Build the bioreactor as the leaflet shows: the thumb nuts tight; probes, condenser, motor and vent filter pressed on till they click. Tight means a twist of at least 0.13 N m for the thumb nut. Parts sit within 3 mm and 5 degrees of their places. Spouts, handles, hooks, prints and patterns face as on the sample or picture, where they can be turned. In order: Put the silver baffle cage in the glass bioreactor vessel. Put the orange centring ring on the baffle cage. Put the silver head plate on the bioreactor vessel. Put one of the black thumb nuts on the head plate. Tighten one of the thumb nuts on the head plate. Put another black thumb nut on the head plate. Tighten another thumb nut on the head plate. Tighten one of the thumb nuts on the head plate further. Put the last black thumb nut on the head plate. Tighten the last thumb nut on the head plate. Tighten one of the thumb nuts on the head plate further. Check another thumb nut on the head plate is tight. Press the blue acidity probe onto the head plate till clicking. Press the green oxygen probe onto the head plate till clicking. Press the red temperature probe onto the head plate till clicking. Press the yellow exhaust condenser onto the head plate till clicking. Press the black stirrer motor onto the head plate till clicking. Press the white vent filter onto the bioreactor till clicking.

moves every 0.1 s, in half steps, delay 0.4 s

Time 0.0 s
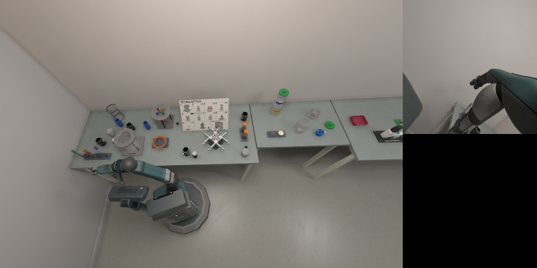C561 R340737319452588497412452505096t515488623i521606624m504606625e428786323

hold
R500498500
R500490500e500490500
R500480500e502478499
R500470500e503468500
R500460500e500462500
R500452500e493456501
R500444500e482454500
R500450500e487456500
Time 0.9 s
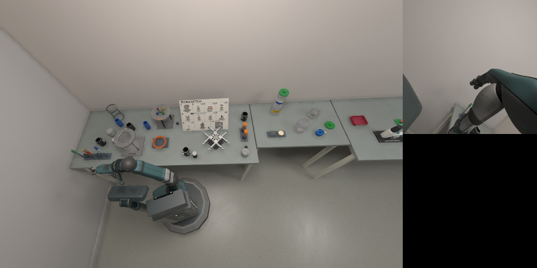C561 R340736319452588496412452505096t515488623i521606624m504606625e428784323

R500456500e497458500
R501460502e503458500
R500458500e500458500
R500460500e503460500
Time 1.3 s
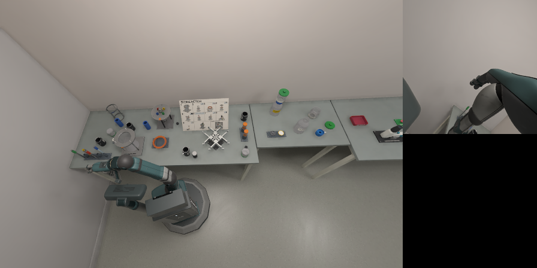C561 R340725319452588496412452505096t515488623i521606624m504606625e425775323

R500462500e506460500
R500458500e502458499
R500454500e497456500
R500458500e503456500
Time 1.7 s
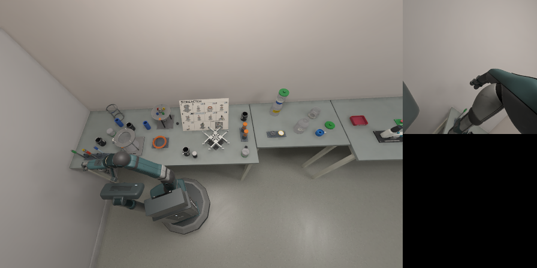C561 R340717319452588497412453505096t515488623i521606624m504606625e425766323

R500458500e503458500
R500456500e500458500
R500456500e498458501
R500458500e500458500
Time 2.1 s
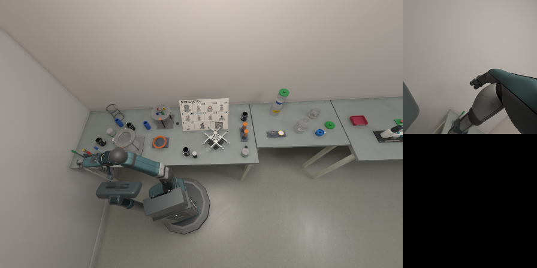C561 R340707319452588496412452505096t515488623i521606624m504606625e425757323

R500458500e503458500
R500458500e503456500
R500458500e503458500
R501458502e502458499
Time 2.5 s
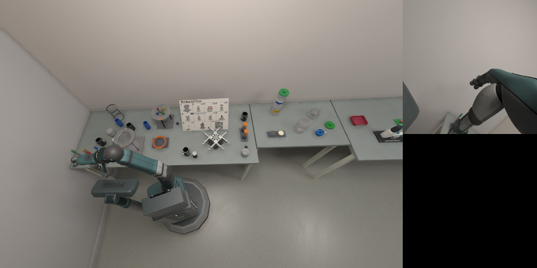C561 R340698319452588496412452505096t515488623i521606624m504606625e425748323

R500458500e500458500
R500460500e503458500
R500466500e513460500
R500474500e520466499
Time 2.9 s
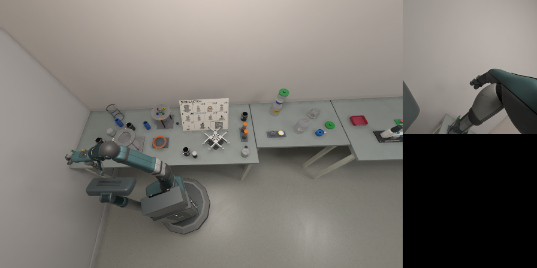C561 R340689319452588496412452505096t515488623i521606624m504606625e425739323

R503484500e513480500
hold
hold
hold
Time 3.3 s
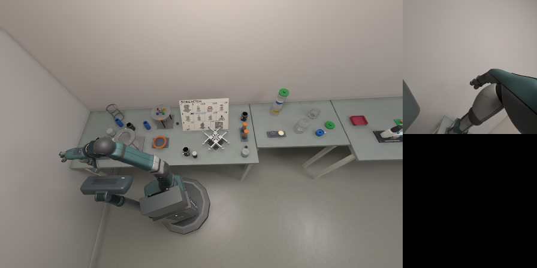C561 R340681319452588497412453505096t515488623i521606624m504606625e426730323

R500494500
R500488500e498488501
R500478500e503476500
R500468500e504466499
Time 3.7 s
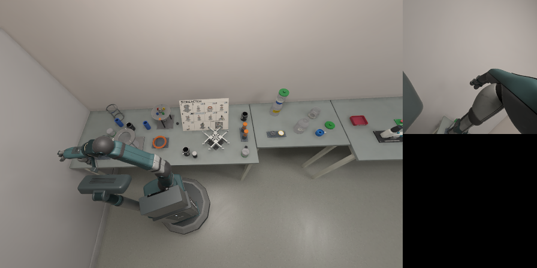C561 R340679319452588497412452505096t515488623i521606624m504606625e428728323

R500458500e497460500
R498450501e489456499
R500446500e482454500
R500452500e490456501
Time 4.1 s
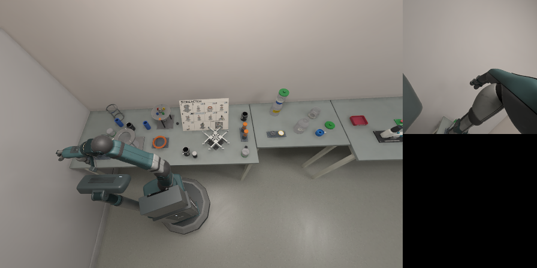C561 R340677319452588496412452505096t515488623i521606624m504606625e428725323

R500458500e500458500
R500458500e503458500
R500456500e503456500
R500456500e503456500
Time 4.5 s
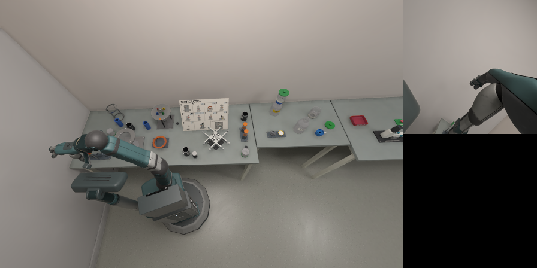C561 R340666319452588497412452505096t515488623i521606624m504606625e425716323

R500456500e500456500
R500454500e497456500
R500454500e497456500
R500458500e503458500
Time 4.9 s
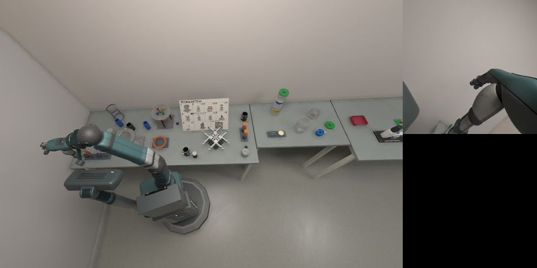C561 R340658319452588496412452505096t515488623i521606624m504606625e425707323

R501458502e503458500
R501456502e500458500
R500456500e500456500
R500458500e503458500
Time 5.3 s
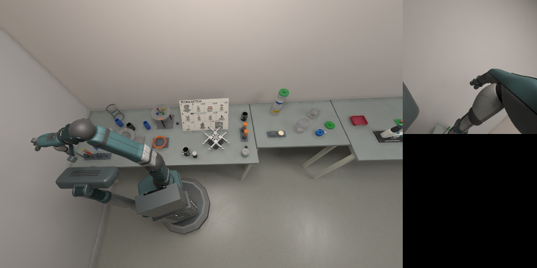C561 R340647319452588496412452505096t515488623i521606624m504606625e425698323

R500456500e500458500
R500456500e500458500
R500456500e500456500
R500458500e504456499
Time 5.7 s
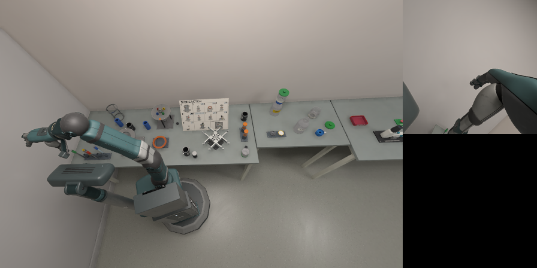C561 R340638319452588497412452505096t515488623i521606624m504606625e425688323

R500458500e506458500
R500462500e510458499
R500470500e518462500
R503480500e514474501
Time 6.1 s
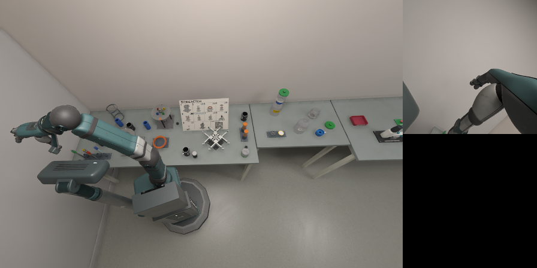C561 R340630319452588497412452505096t515488623i521606624m504606625e425679323

hold
hold
hold
hold
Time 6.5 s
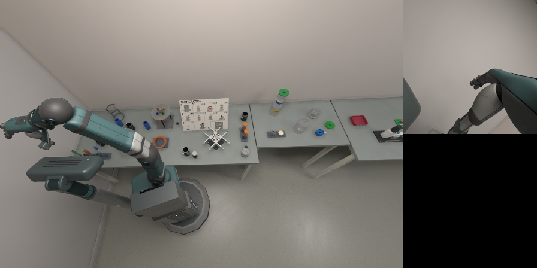C561 R340621319452588496412452505096t515488623i521606624m504606625e427670323

R500498500
hold
R500488506500502500500
R502476511500504497500
